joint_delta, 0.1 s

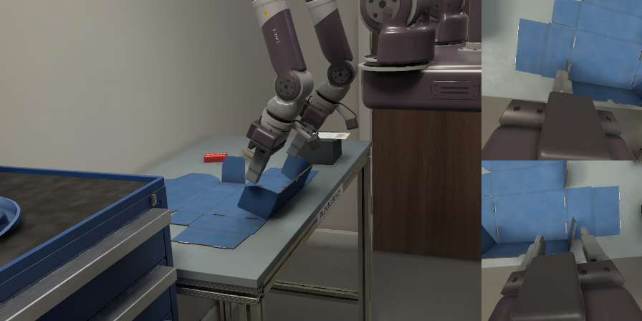R joints -21 37 47 112 11 -48 2, 380 -98 896, 53 5 -84, 16 -99 4, 70. L joints -9 36 45 115 7 -43 6, 374 159 896, 46 1 -89, 6 -100 2, 0. Torso joints 821. Base. Camera -206 1253 1266, 47 -84 -26, -88 -47 -6

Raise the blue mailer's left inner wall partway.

R508508431474440661369500 L598508412469443729413500 B500500500
